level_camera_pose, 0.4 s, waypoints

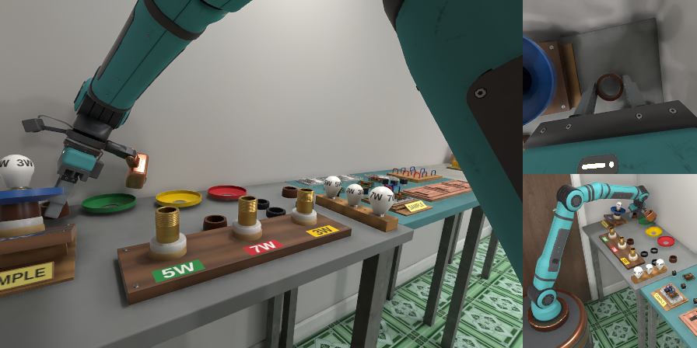R -395 190 484, -35 90 -26, -60 0 80, 46. Camera 978, 1 21 98, 100 -5 0
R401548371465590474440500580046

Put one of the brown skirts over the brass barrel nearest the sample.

R413514365468590471433500574041
